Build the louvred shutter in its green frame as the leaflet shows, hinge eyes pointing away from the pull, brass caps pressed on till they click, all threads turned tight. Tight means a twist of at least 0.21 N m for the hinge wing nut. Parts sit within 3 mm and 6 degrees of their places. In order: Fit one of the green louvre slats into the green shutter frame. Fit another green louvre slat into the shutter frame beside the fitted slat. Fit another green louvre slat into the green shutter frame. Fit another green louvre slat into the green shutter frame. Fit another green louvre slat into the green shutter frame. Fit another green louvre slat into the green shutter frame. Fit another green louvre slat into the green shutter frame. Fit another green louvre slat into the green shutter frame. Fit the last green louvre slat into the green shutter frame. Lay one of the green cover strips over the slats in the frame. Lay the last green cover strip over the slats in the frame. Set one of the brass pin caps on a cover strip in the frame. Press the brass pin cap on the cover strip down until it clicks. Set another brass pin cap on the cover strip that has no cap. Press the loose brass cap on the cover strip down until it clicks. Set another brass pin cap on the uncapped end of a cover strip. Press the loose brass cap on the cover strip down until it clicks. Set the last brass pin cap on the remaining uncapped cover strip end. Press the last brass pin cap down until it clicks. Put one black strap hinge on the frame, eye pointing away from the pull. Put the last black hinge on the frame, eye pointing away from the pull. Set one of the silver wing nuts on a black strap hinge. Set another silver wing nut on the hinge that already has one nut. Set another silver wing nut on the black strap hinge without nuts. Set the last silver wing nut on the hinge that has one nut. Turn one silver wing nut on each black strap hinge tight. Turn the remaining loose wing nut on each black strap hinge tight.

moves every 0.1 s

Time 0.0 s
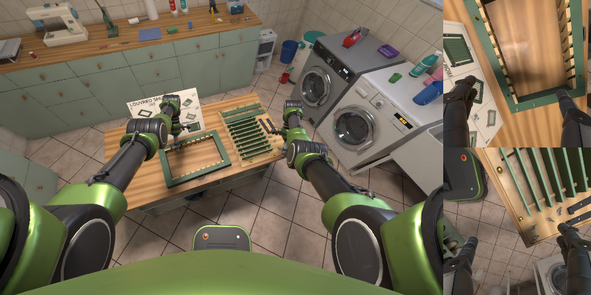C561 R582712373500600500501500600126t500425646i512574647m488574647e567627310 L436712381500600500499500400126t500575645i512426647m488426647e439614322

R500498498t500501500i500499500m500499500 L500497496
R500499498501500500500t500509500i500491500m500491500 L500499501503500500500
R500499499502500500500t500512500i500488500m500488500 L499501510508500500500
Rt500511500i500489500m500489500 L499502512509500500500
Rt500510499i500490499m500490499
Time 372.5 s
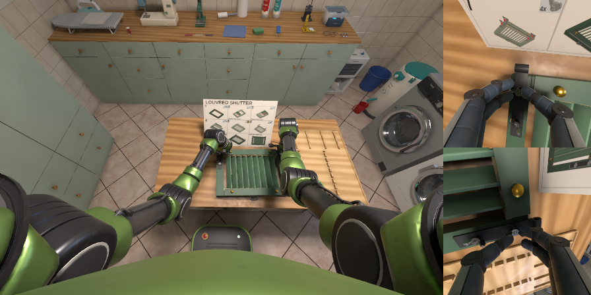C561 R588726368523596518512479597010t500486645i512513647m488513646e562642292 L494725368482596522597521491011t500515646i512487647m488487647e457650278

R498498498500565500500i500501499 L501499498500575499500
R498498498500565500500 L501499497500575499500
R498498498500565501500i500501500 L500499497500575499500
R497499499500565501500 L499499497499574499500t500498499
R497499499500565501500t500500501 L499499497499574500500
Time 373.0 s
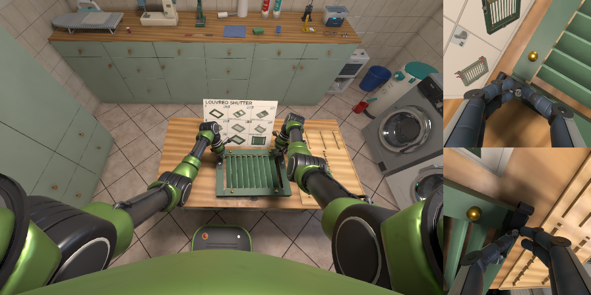C561 R588726367528596494582479553011t500485645i512514646m488513646e568635302 L495726367509596527544521413011t500515646i512487647m488487647e457645288

R497499500500565500500 L498499497499574500500
R498499500500566500500 L498499497500575500500
R498499500500566500500 L497499498500575501500
R498499501501565500500 L497499498500575501500
R499499501501565500500t500500499 L497498499500559501500
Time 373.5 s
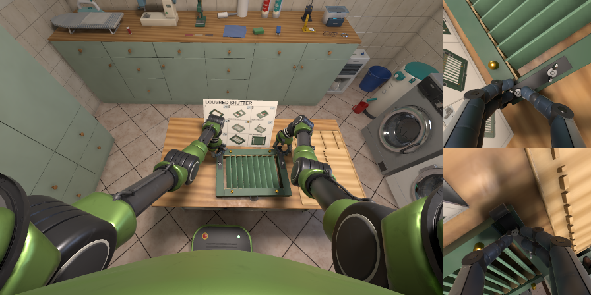C561 R586726367508596472585479452011t500485646i512514647m488513646e571637298 L495726366528596500433520429011t500515645i512487647m488487647e464633303

R499499501501565500500 L497498499500535501500t500499500
R499499501501552501500t500500499
R498499500501530501500 L499498499500504500500
R499498500500512500500
Lt500499500
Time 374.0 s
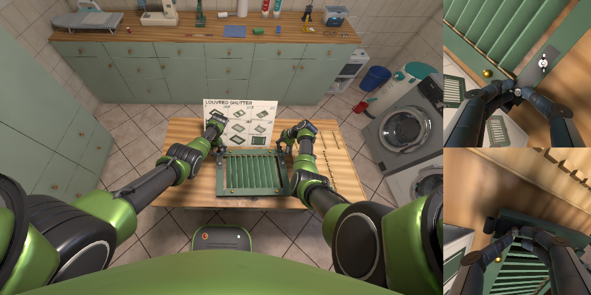C561 R586726368491596473546480414011t500485645i512514647m488513646e570643290 L495726366528596494419520444010t500514645i512487647m488487647e466629306

Ri500499500 L499499499
Rt500501500
hold
R499496498500494500500 L499496499501494500500
R499493498500486500500 L499492499501486500500
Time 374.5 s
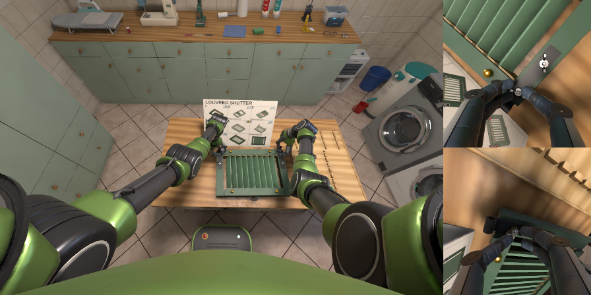C561 R586725368492596472549479415011t500485646i512513647m488513646e570642290 L495725366528596495422520441011t500515646i512487647m488487647e466629306

R499489498500473500500 L500489499500472500500
R499487497500459500500 L501487499500458500500
R499488497500445500500 L501489498500445500500
R499493497500435500500 L500494498500435500500t500501500
R499496497500430500500 L500497499500430499500t500501500
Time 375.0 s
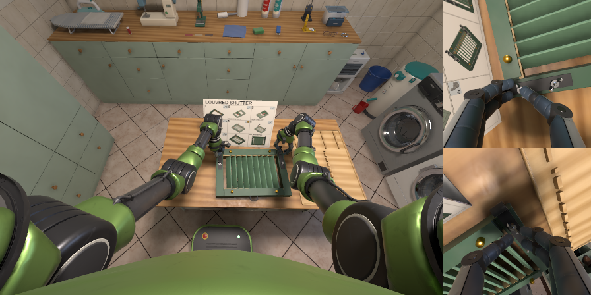C561 R587722367514596475593479469010t500486645i512513647m488513646e571639295 L495721367523596516481520404010t500514645i512487647m488487647e461639296

R500498497500427501500 L500499500500427499500
R500498497500426501500 L500499500499426499500
R500499497500426501500 L499499499499426499500
R500499498500426500500 L499499499500426499500
R501498499499426500500 L499499499500426499500
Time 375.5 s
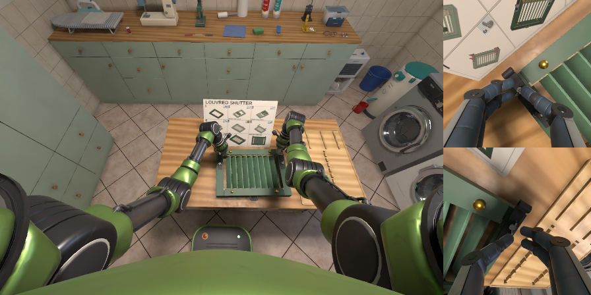C561 R588721367528596498576479562010t500486645i512513647m488513646e566638298 L495721368499596528570520432011t500515645i512487647m488487647e456647283

R501499499499426500500 L498499500500426499500
R501499500499427500500 L498499500500426499500
R500499500500428499500 L498500500501427499500
R500499500500430499500 L499499500501429500500
R500500500500436499500 L499500500501437499500
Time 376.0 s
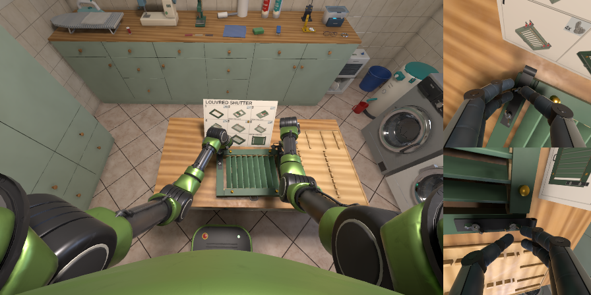C561 R588721368512596526471479593010t500486645i512513647m488513646e561645288 L494721368473596509588521542011t500515645i512487647m488487647e458650277

R500501500499446499500 L500501500501449499500
R500505499499461499500 L499505499501464499500
R499510499500478500500 L499511498501480500500
R499512499500497500500 L500512498500498500500
R498509498500517500500 L500509499500517500500
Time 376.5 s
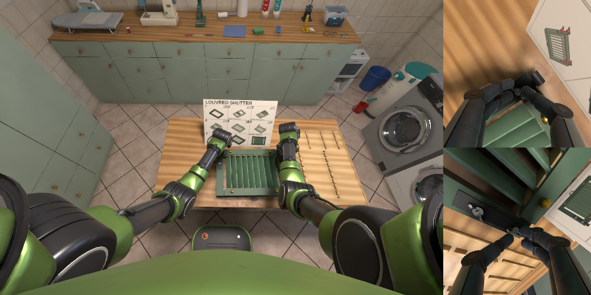C561 R588724368501596528434479573010t500486645i512513647m488513646e561648282 L493724368472596499566520573011t500515645i512487647m488487647e460649279

R498504498500534499500 L500503499500535500500
R498500498500547500500 L500501498500550500500
R498498497500555500500 L501500498500561500500
R498498497500560500500t500499500 L501500498500568499500
R498499497500563500500 L501499498500573499500
